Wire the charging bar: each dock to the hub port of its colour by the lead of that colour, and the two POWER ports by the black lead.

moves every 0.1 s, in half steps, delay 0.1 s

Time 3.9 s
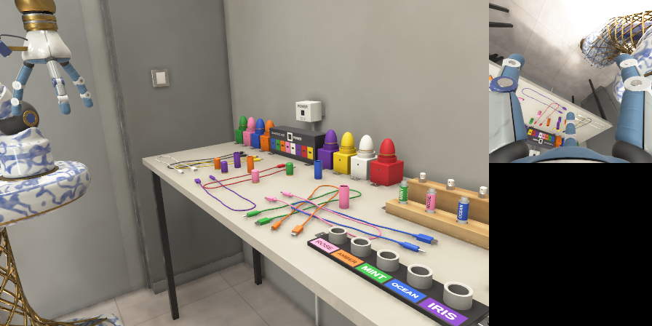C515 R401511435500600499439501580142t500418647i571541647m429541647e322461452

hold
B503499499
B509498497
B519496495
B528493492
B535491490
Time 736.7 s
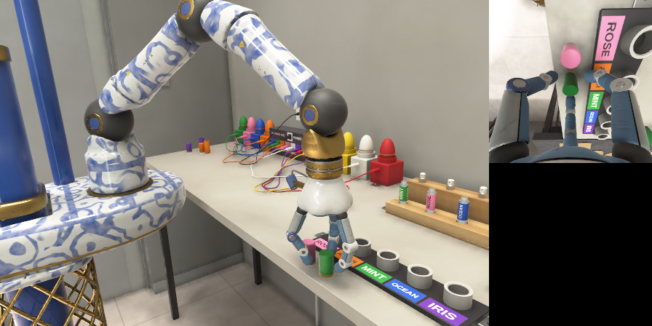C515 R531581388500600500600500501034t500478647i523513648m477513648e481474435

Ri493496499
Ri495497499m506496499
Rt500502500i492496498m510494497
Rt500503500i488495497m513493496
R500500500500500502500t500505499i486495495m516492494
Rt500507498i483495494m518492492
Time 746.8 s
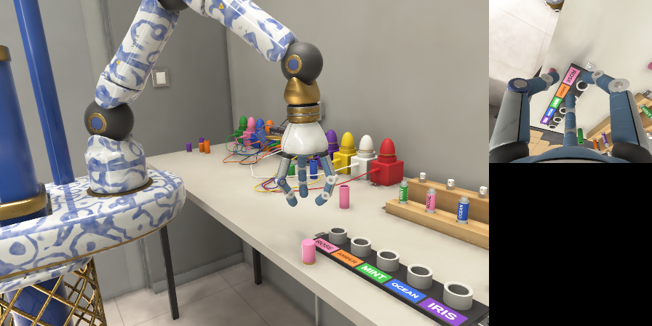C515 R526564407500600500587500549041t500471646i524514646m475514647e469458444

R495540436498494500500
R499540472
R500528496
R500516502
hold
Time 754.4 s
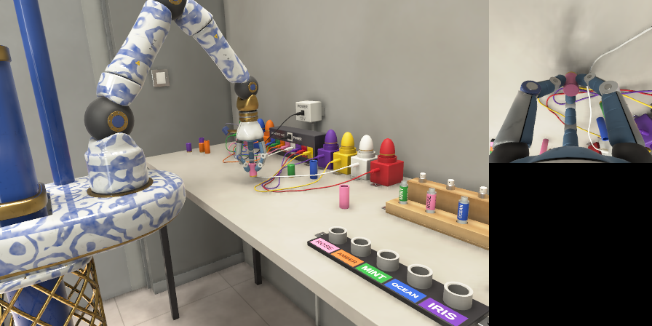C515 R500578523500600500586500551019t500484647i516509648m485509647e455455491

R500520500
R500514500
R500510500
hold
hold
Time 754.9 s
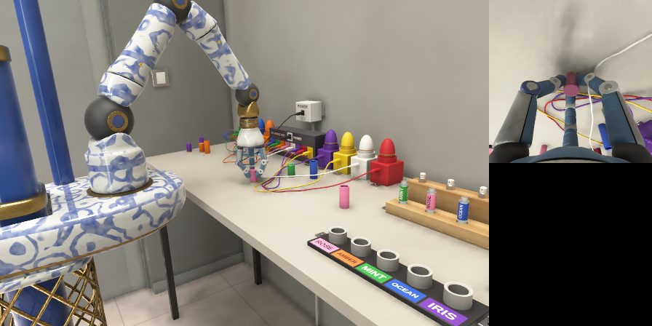C515 R500581523500600500586500551019t500484647i516509648m485509647e457457493

Rt500489500i510506500m490506500
Rt500481498i513507499m487507499
Rt500485496i511506498m489506498
Rt500481498i515509499m485509499
Rt500493501i507505500m492505501
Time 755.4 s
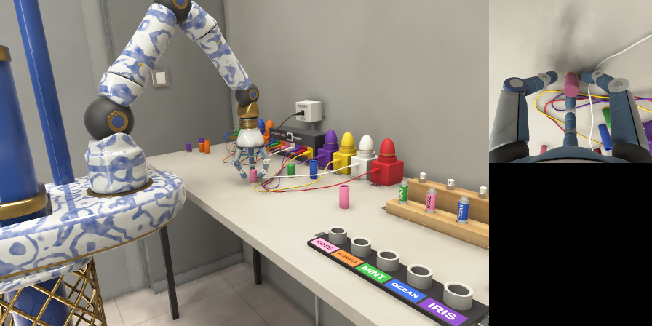C515 R500581523500600500586500551049t500465644i528515646m473516645e457457493

Rt500498502i504503500m496502501
Ri499500501
Rt500503501i499499500
hold
hold
hold
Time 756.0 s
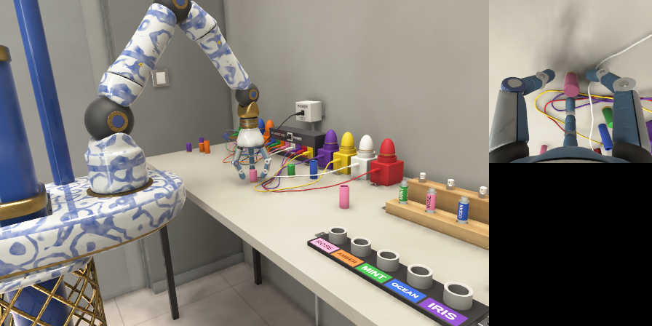C515 R500581523500600500586500551056t500464647i531518647m468518646e457457493

R500472500
R498442504
R493412520
R488398543
R478414575
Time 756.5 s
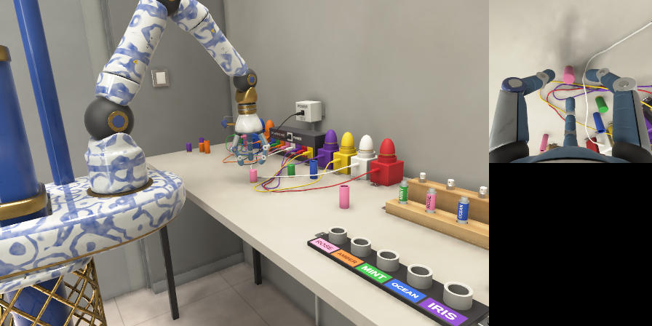C515 R499565528500600500586500551056t500464647i531518647m468518646e449451489

R469440603
R462462622
R460474626
R460480626
R462484624
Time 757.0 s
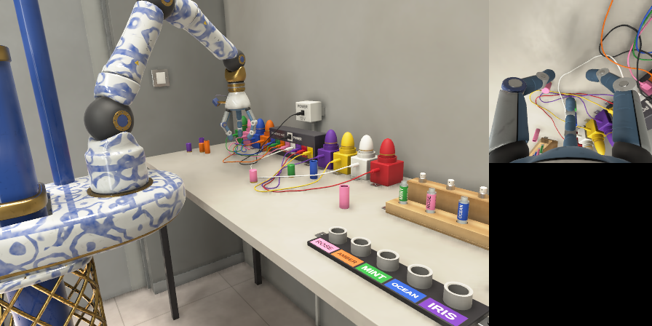C515 R490554558500600499586500551056t500464647i531518647m468518646e446455500

R462486622502498500500
R464486614
R472490589
R481494557
R491496528
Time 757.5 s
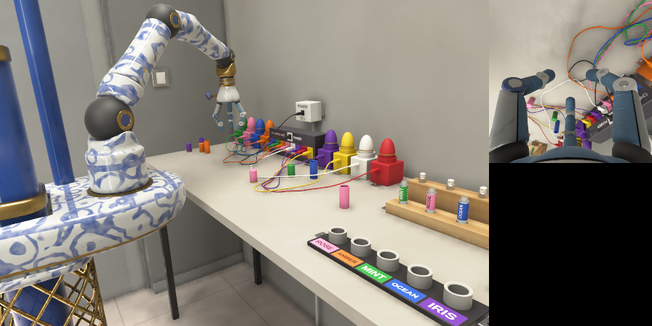C515 R482551582500600499586500551056t500464647i531518647m468518646e445464513

hold
hold
hold
hold
hold
B500502500
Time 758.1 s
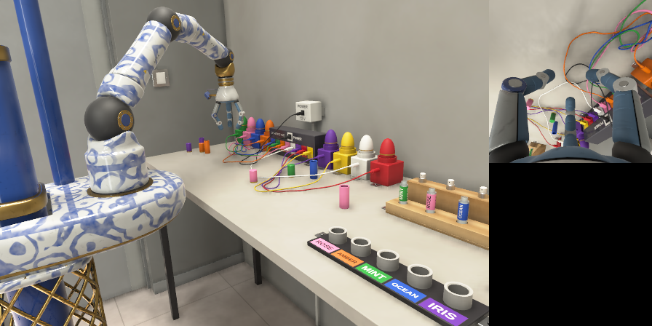C515 R481551584500600500586500551056t500464647i531518647m468518646e445466515

B500507500
B499514500
B499522501
B499528501
B499534501
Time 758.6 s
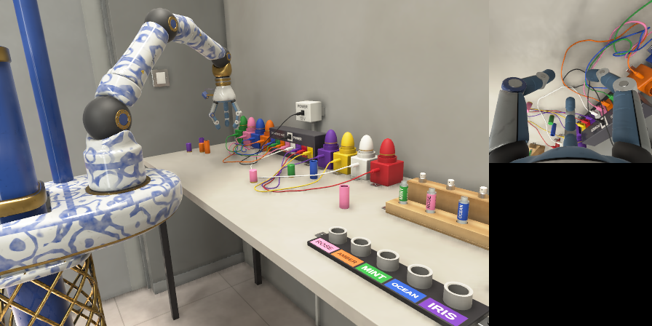C515 R476550592500600500586500552056t500464647i531518647m468518646e440466522

B499539501
B498544501
B498546501
B498548501
B498547502
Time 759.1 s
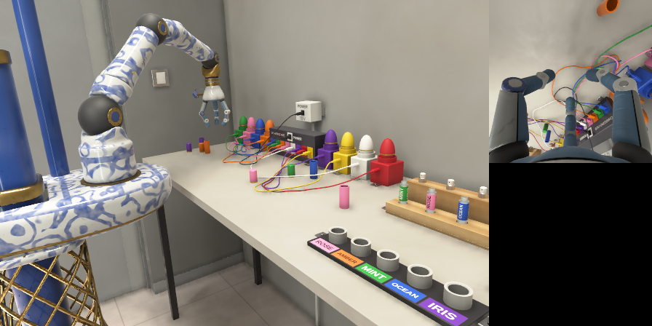C515 R465551609500600500585500552056t500464647i531518647m468518646e430466537

B498547502
B499544501
B499541501
B499536501
B499530501
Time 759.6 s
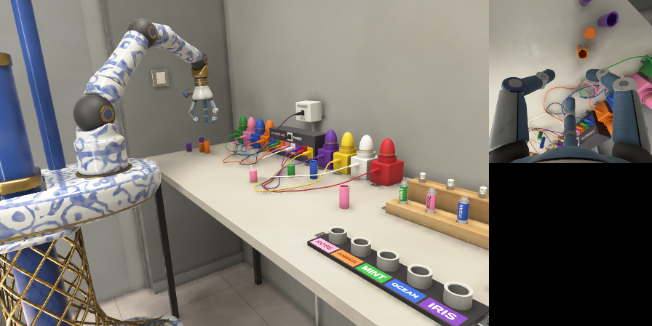C515 R451551629500600500585500552056t500464647i531518647m468518646e417466558

B499524501
B499517500
B499510500
hold
hold
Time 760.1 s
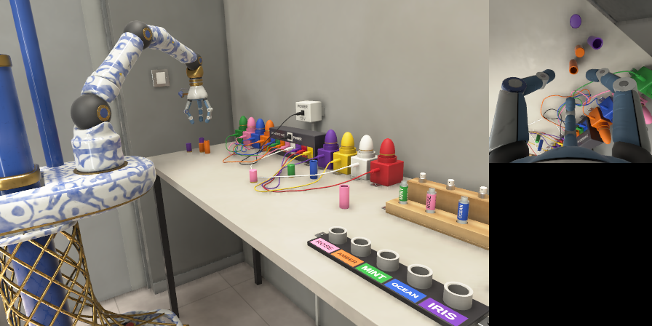C515 R446551638500600500585500552056t500464647i531518647m468518646e410466567

hold
hold
R502518500
R506538498
R514558501500502500500
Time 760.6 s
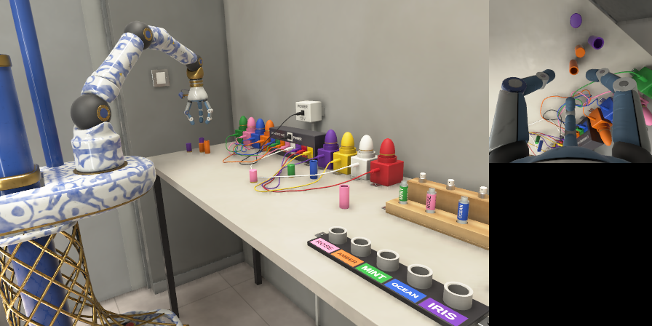C515 R446553637500600500585500552056t500464647i531518647m468518646e411467568

R518568501
R514560499
R506540498
R502522500
R500512500
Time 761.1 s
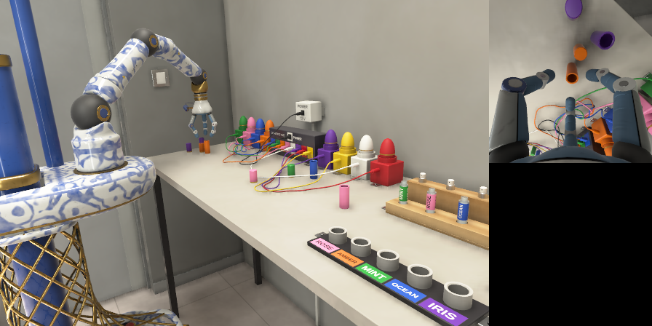C515 R449567637500600500586500552056t500464647i531518647m468518646e414472571

hold
hold
R500500500
hold
hold
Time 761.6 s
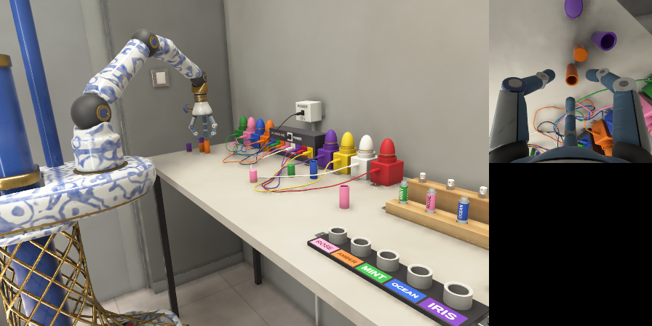C515 R449568637500600500586500552056t500464647i531518647m468518646e414473572

hold
R504510500
R508520498
R508530498
R504536498498502498500
R502530500
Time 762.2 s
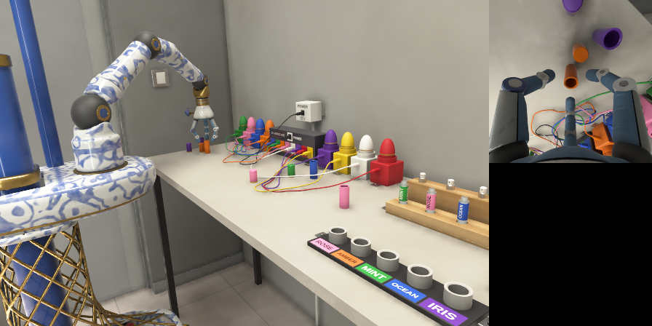C515 R450574637500600500586500551056t500464647i531518647m468518646e416476573

R500520500
hold
R500502500
R500500500
hold
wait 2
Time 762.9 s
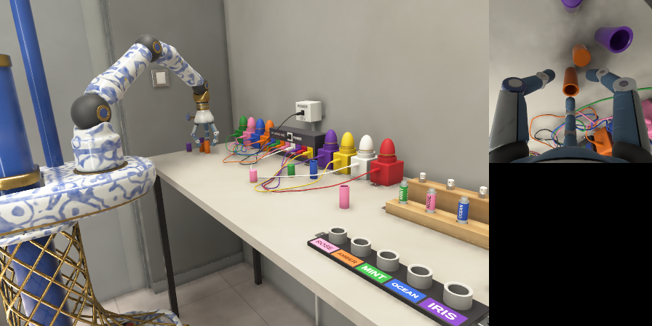C515 R450577637501600499586500551056t500464647i531518647m468518646e416477574

Rt500520500i486492501m513492501
hold
Ri485492500m514492500
Rt500506499i491495499m510495499
hold
Rt500502499i494497498m508496498
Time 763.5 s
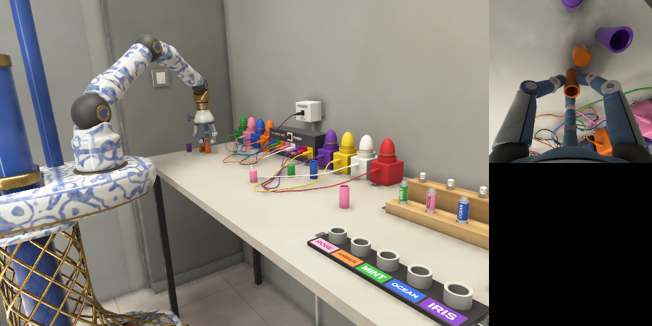C515 R450577637501600499586500551021t500483647i517509648m483510648e416477574

Rt500503499i491495497m511495497
Rt500505498i488494495m514493495
Rt500506498i485494494m517492493
Rt500507497i483494492m519492491
Rt500509497i481494490m520492489
hold
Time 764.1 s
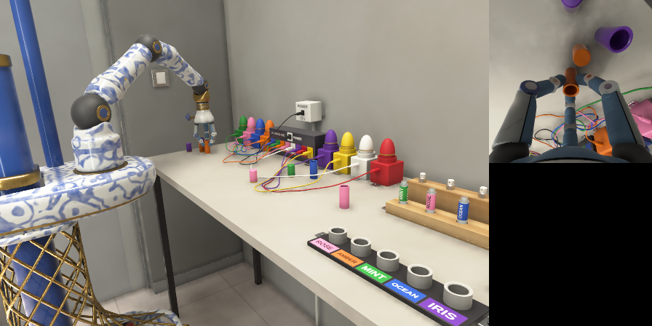C515 R450577637501600499586500551019t500483647i516508648m485508648e416477574

R500496500
R500476500
R502454498
R511432481
R522422459
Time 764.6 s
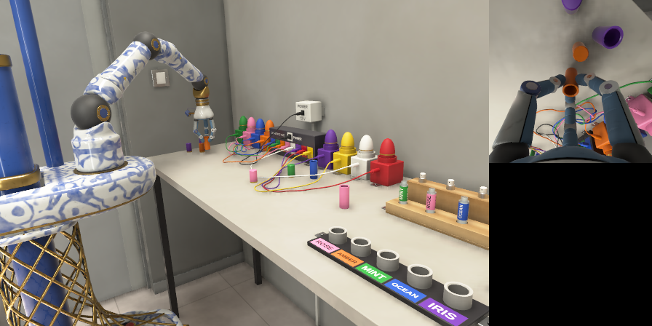C515 R451570637501600499586500551019t500483648i516508647m485508648e415475573

R533436432500500502500
R542458412
R549478404
R549486402
R549490402
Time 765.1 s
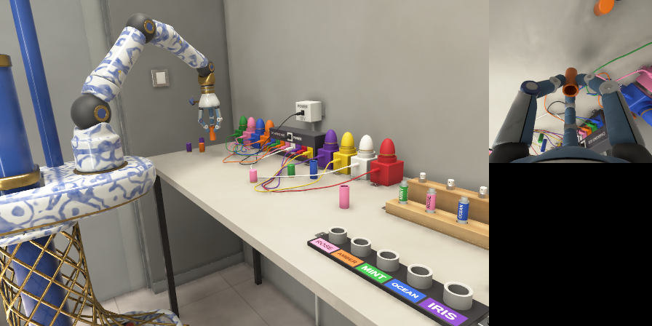C515 R462558614500600500586500551019t500483648i516508647m485508648e417460556

R549492400
R551496400
R549498400
R549498400
R549500402
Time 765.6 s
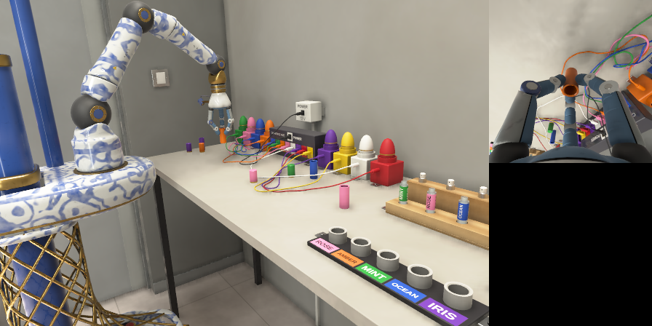C515 R474557590500600500586500551019t500483648i516508647m485508648e419455546

R549502402
R549502400
R549504400
R549510402
R544526412
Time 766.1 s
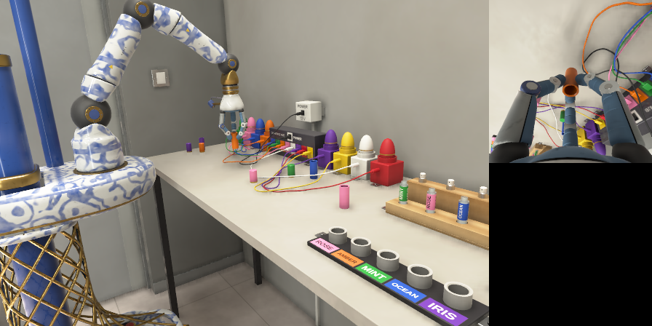C515 R488558562500600500586500551019t500483648i516508647m485508648e425453534

R538540424
R522544455
R507540482
R500524498
hold
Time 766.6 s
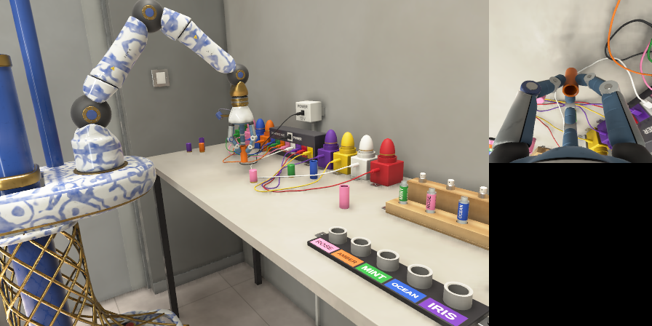C515 R494568551500600500586500551019t500483648i516508647m485508648e431457532

hold
hold
R498508502500502500500
R498520502
R498528502
R500530500
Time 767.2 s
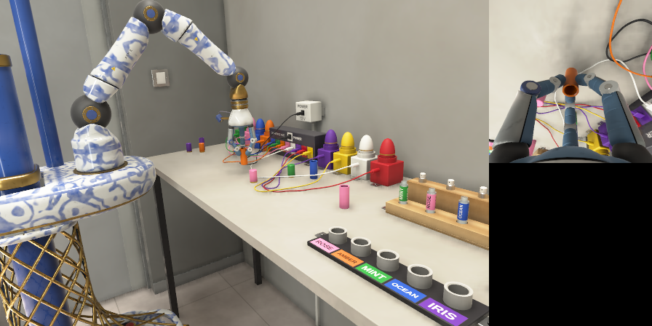C515 R493571552500600500586500551019t500483648i516508647m485508648e433458533

R500528498
R500522500
R500514500
R498510500
hold
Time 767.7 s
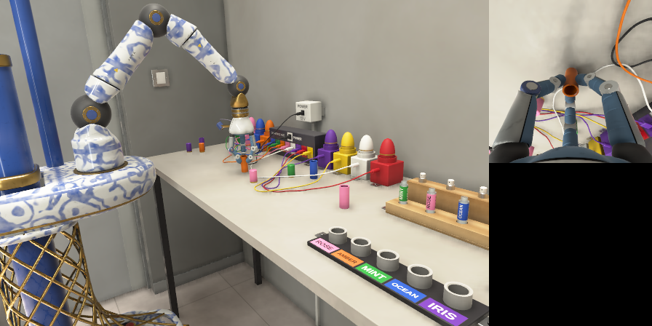C515 R493576552500600500586500551019t500483648i516508647m485508648e435460534

R500502500
hold
hold
Rt500489500i510506500m490506500
Rt500481498i513507499m487507499
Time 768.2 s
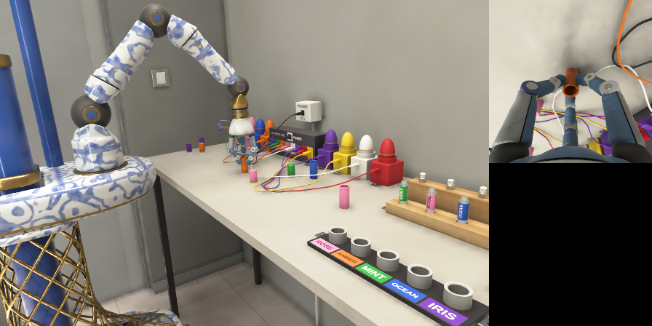C515 R493577552500600500586500551021t500482647i517509647m484509648e435461534

Rt500485496i511507498m489507498
Rt500482498i515509499m485509499
Rt500493500i507505500m492505500
Rt500498502i503503501m496503501
Ri499500501
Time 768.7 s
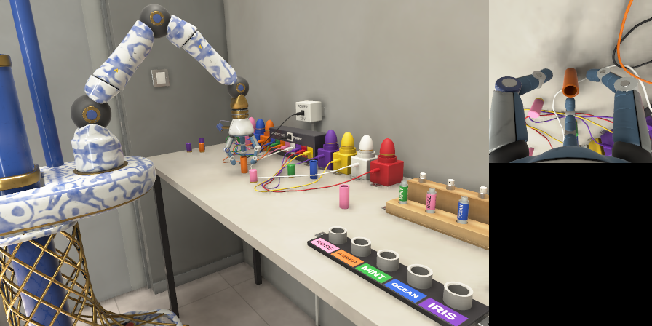C515 R493577552500600500586500551059t500461646i532519646m468518647e435461534

Rt500503501m501499500
hold
hold
hold
R500474500
R498446504500502500500
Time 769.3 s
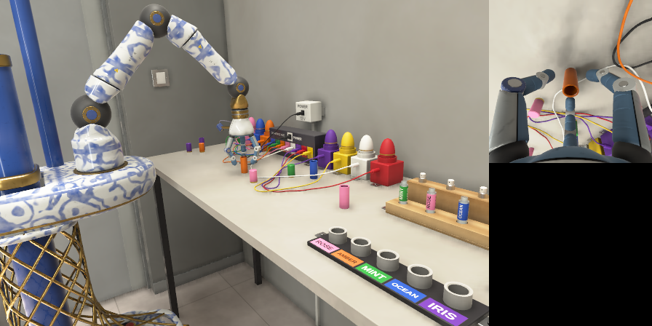C515 R493577552500600500586500551056t500464647i531518647m468518647e435461534

R487420517500506500500
R476410537500510500500
R459428566500512500500
R442456589500512500500
R435480601500512500500
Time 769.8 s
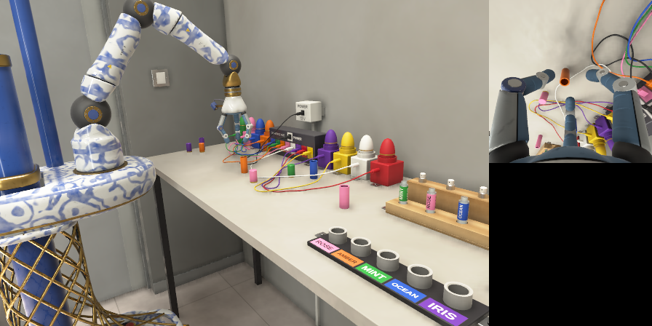C515 R485557564501600500590499543056t500464647i531518647m468518647e422452535

R433490603500514502500
R431498603502514502500
R431502605502516500500
R433504601502516500500
R433506601500516500500
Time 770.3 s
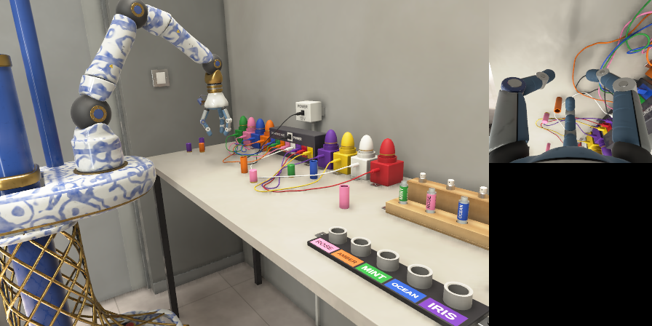C515 R467556591501600500595499530056t500464647i531518647m468518647e415452545

R433508603500516502500
R433508603502516500500
R433510603502516500500
R433512601502514500500
R433512603502514500500
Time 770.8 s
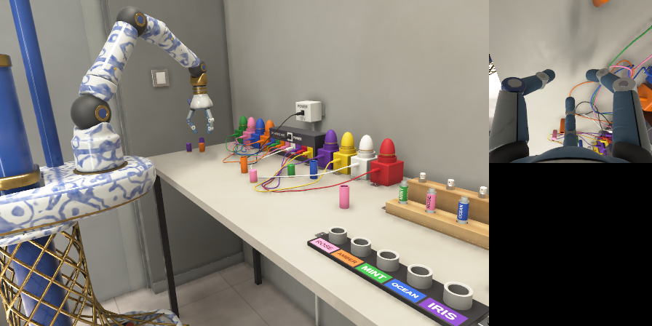C515 R449559618500600499599500516056t500464647i531518647m468518647e409459559

R433514603502514500500
R435514601502512500500
R435518599502512500500
R435528595502510500500
R442538585502508500500
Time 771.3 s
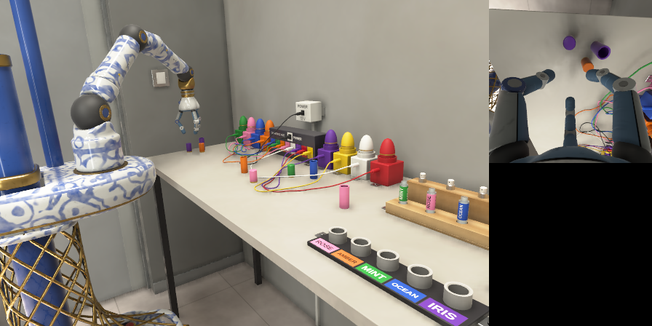C515 R431564645500600499600500504056t500464647i531518647m468518647e404472575

R465542552502506500500
R489540519
R500528502
R502516498
hold
